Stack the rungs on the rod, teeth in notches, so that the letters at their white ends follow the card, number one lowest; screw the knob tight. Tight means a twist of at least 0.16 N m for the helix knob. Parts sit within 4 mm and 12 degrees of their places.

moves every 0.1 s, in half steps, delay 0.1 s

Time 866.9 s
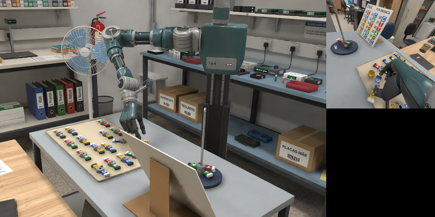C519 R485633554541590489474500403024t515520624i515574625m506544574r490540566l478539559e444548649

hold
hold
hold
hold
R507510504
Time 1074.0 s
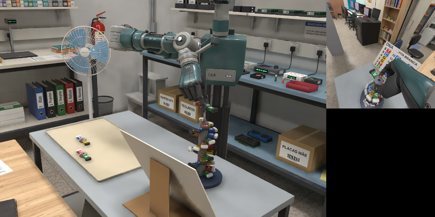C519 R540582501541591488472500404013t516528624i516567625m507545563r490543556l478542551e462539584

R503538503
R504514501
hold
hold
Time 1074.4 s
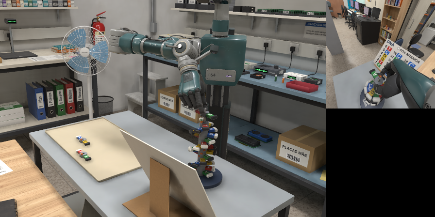C519 R540587501541591489472500404013t516528624i516567625m507545563r490543556l478542551e462542583

R503498503499500501500
hold
hold
hold
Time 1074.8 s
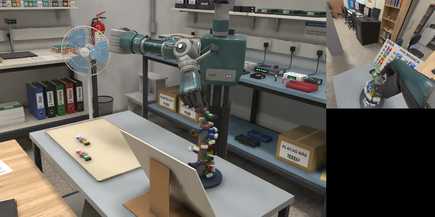C519 R540587501540591488472500404013t516528624i516567625m507545563r490543556l478542551e462542583

R503510500500498500500e499500501
R503522500
R501526501
R503520503t500512496
R501512501
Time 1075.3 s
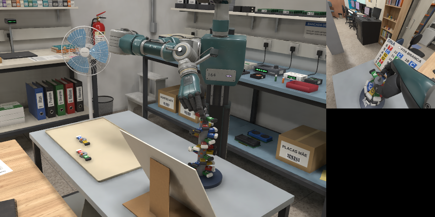C519 R540590501540591489473500404013t516528624i516567625m507545563r490543556l478542551e462543583

R504510501t500509498i501491498
Rt500503500i500497500
Rt501499500i500501500
R501498501t501499500i500501500
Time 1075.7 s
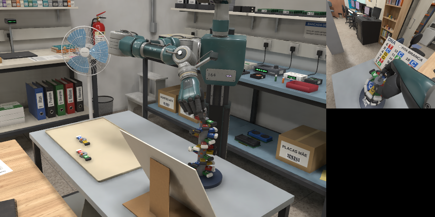C519 R540592501540591489473500404014t515527624i515567625m507545563r490543556l478542551e462544583

Rt500498500i500502500
Rt500498500i500502500
Rt500494500i500505500m500500502r500499501l500499501
Ri500504500m500499506r500499502l501497503
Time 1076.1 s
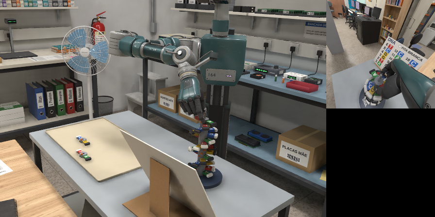C519 R540592501540591489473500404018t516525624i515570625m507545563r490543556l478542551e462544583

Rm500498507r500498506l501498506
Rm500499507r500499504l500499504
Rm499500505l500500502
Rr500500502l500500502
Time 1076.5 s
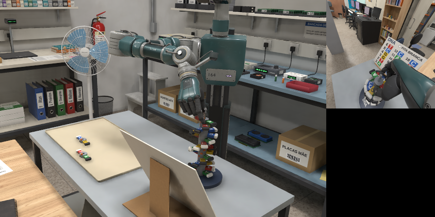C519 R540592501540591489473500404023t516520624i515573625m507543571r490541561l478540556e462544583

Rm500501502
Rr500500502
Rr500500502l501500502
Rr500500502
R500492503r500500502
R494478506
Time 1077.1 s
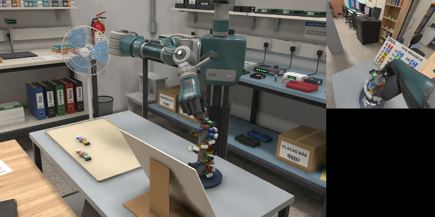C519 R540592501540591489473500404024t516520624i515574625m506544574r490541565l479539559e461544583

R470462512r500499501
R438454522
R404466530e450498580
R379496537e444514597
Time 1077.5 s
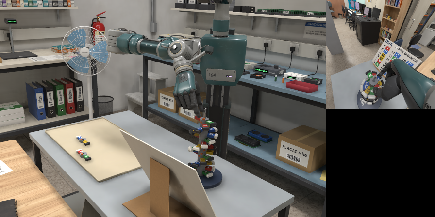C519 R531585503540591488473500404024t516520624i515574625m506544574r490540566l479540559e455542593

R371528540500498500500e445530604
R371550540
R374558540501496501500
R374560540501496501500
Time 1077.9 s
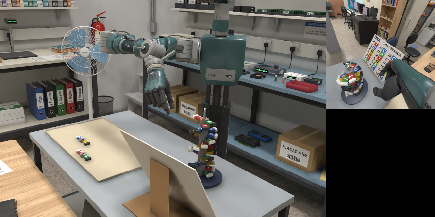C519 R505591511541591489474500403024t516520624i515574625m506544574r490540566l479540559e446549613

R374558540500496500500
R375558541500496500500
R374558543500494500500
R372556541
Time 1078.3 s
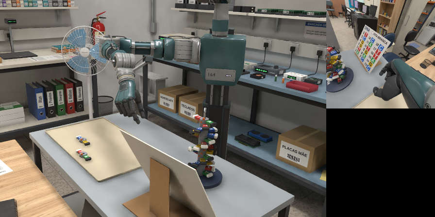C519 R480603519541590490477500403024t516520624i515574625m506544574r490540566l479540559e443556629

R374556540500496503500
R375556538500494503500
R375558541
R375558541500496500500
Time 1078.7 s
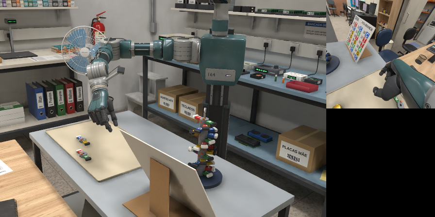C519 R454614526542591492480500402024t516520624i515574625m506544574r490540566l479540559e443559637

R386562538e499508493
R406570530499498501500
R438570519
R472562511500498503500
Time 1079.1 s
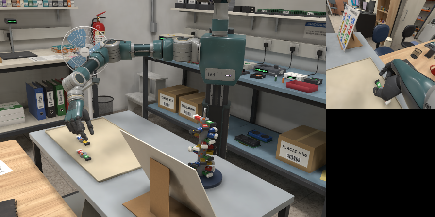C519 R432628533542590492482500402024t516520624i515574625m506544574r490540566l479540559e443561634

R493538504
R504516501
hold
hold
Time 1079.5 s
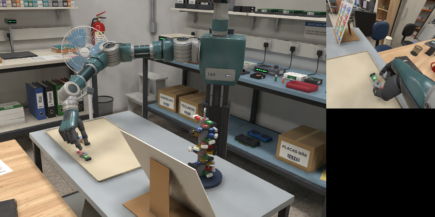C519 R430635534541591492482500402024t516520624i515574625m506544574r490540566l479540559e443563633

hold
R503508500500506500500t500502500i500498500
R503520497500510500500t499504500i500496500
R503534500500512500500t499501500i499498500
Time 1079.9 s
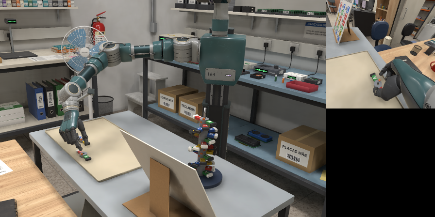C519 R430637534541591491479500402021t516522624i515572625m506544574r490540566l479540559e443563633

R503540500500510500500t500504499i500496499
R503532500t500499500i500501500
R503518500t500501500i500498500
Rt500502501i500497501
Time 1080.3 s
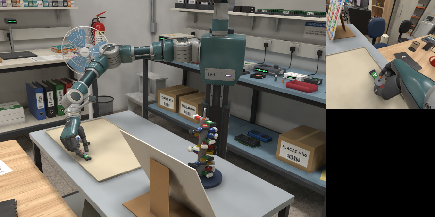C519 R429643533541591489475500403019t515523624i515571625m507544574r490540566l479540559e443565631

R504500501500502500500t500504500i500496500
Rt500504500i500495500
Rt500505500i500495500
R503496503t500503499i500496499
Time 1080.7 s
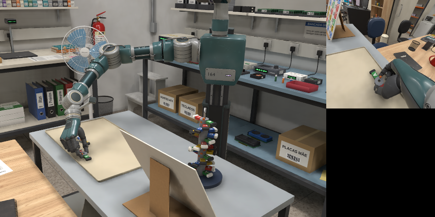C519 R430644533541591489474500404014t515526625i515567626m507544574r490540566l479540559e443565631

Rt500508498i501491497m500500498r500501498l500500499
Rt501512497i502487496m500500497r500500497l500500497
Rt501513497m500500497r500500497
R504486501t501514497m500500497r500500497l501500498
R506468500m500500497r500500497l501501498
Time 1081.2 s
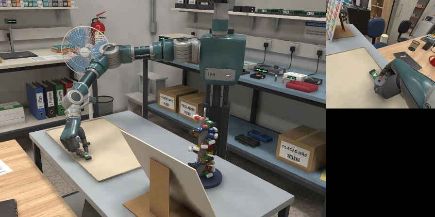C519 R430644533541591489474500403013t515527624i515565625m507544571r490540563l479540557e443565632

R514436497m500500497r500500497l501501498
R528412492500496500500
R557404484500492500500m500500497r500500497l500500498
R585410473500488500500
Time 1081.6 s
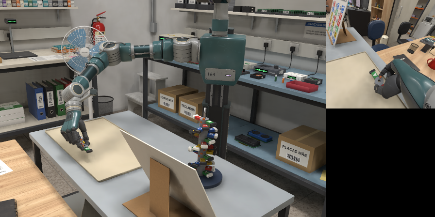C519 R433631532541591489475500403013t515527624i515565625m507544568r491540560l479540554e443561636

R605418464500484500500m500500497r499501498l500500498
R614422462500480500500
R616426462500478500500m500501498r500501499l500501499
R614426462500476500500
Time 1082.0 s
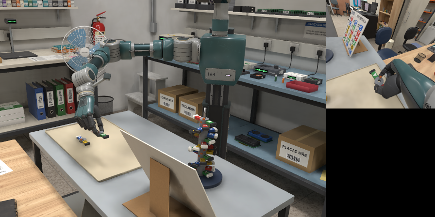C519 R453615525542591494487500401013t515527624i515565625m507544564r490541557l479541552e443559633

R614426462500474500500m500501499r500501499l500501499
R614426462500474500500
R615428463500476500500
R615426463500476500500r499502499
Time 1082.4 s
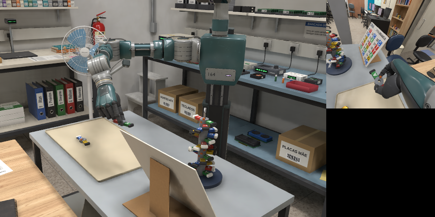C519 R475600517542591501504500400013t515527624i515565625m507545563r490542556l478542551e444557621

R614426462499474499500e521442427
R614426462499474499500
R614424462500476500500
R619428462500478500500
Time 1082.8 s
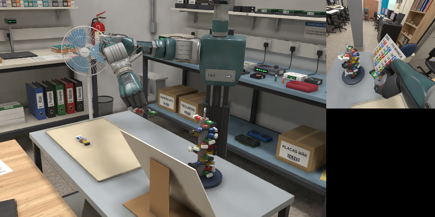C519 R497586510541591508521500402013t515527624i515565625m507545563r490543556l478542551e448547606

R621442460500482500500
R623452460499486499500e546468421
R622470462499490499500e552470421
R612484466e550476431
